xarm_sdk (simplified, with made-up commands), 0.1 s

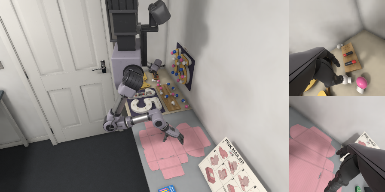R 295 -303 964, 1 -11 -99, 100 8 0, 96, tips 15 -12 123, 26 105 124, 5 106 125, -16 106 122, -40 102 103. L 193 644 880, -1 -2 -100, 40 -92 1, 14, tips 15 -26 125, 22 -67 126, 5 -43 74, -11 -40 66, -27 -37 59. Base. Camera 129 -1194 2082, -2 78 -63, 100 1 -2
right.set_servo_cartesian([294.7, -302.7, 964.3, -179.9, 6.5, 94.4])
right.set_gripper_position(850)
right.move_thumb(15.0, -12.1, 123.1)
right.move_index(25.9, 105.4, 124.4)
right.move_middle(5.0, 106.3, 125.3)
right.move_ring(-16.1, 106.2, 121.7)
right.move_little(-39.7, 102.0, 103.2)
left.set_servo_cartesian([192.7, 644.4, 879.6, 179.5, 1.1, 23.4])
left.set_gripper_position(127)
left.move_thumb(15.3, -25.8, 124.5)
left.move_index(22.3, -67.4, 125.7)
left.move_middle(5.0, -43.1, 74.4)
left.move_ring(-11.3, -40.1, 65.7)
left.move_little(-27.0, -37.4, 59.5)
base.move(0.0, 0.0, 0.0)

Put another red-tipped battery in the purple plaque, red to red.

right.set_servo_cartesian([295.0, -303.1, 964.6, -179.9, 6.5, 94.4])
right.move_thumb(15.0, -12.0, 123.1)
left.set_servo_cartesian([208.9, 680.7, 868.4, 180.0, 0.0, 23.3])
left.move_thumb(15.3, -26.0, 124.6)
left.move_index(22.4, -68.0, 125.7)
left.move_middle(5.0, -43.1, 74.5)
left.move_ring(-11.4, -40.3, 65.7)
left.move_little(-27.3, -37.3, 59.0)
base.move(-0.1, 0.0, 0.0)
